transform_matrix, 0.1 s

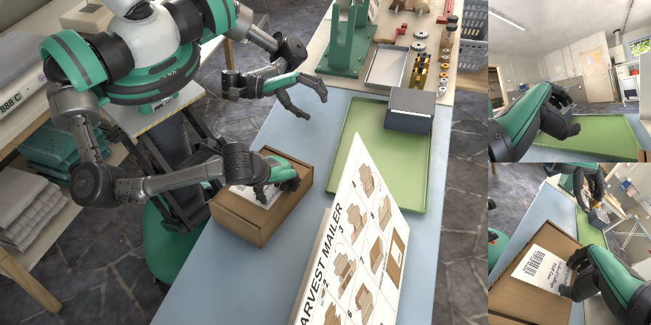R 532 -37 88, 0 0 -100, -9 100 0, 40, tips 16 19 124, 21 75 125, 5 74 125, -12 75 121, -27 77 109. L 467 188 164, 78 23 -58, -33 -63 -70, 45, tips 15 -17 125, 21 -77 125, 4 -77 125, -12 -77 121, -27 -80 109. Base. Camera 938 -422 784, -54 42 -73, 68 72 -9
right matrix: -0.996 -0.093 0.000 0.532 -0.093 0.996 0.004 -0.037 -0.001 0.004 -1.000 0.088; gripper: 0.040; thumb: 0.016 0.019 0.124; index: 0.021 0.075 0.125; middle: 0.005 0.074 0.125; ring: -0.012 0.075 0.121; little: -0.027 0.077 0.109
left matrix: 0.526 -0.331 0.784 0.467 -0.742 -0.628 0.233 0.188 0.415 -0.704 -0.576 0.164; gripper: 0.045; thumb: 0.015 -0.017 0.125; index: 0.021 -0.077 0.125; middle: 0.004 -0.077 0.125; ring: -0.012 -0.077 0.121; little: -0.027 -0.080 0.109
base: 0.000 0.000 0.000

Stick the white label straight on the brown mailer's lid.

right matrix: -0.995 -0.095 -0.008 0.523 -0.095 0.995 0.001 -0.038 0.008 0.002 -1.000 0.081; gripper: 0.041; thumb: 0.015 0.022 0.124; index: 0.021 0.074 0.125; middle: 0.004 0.080 0.128
left matrix: 0.526 -0.332 0.783 0.469 -0.742 -0.628 0.232 0.188 0.415 -0.703 -0.577 0.163; gripper: 0.044; thumb: 0.015 -0.017 0.124; little: -0.027 -0.079 0.109
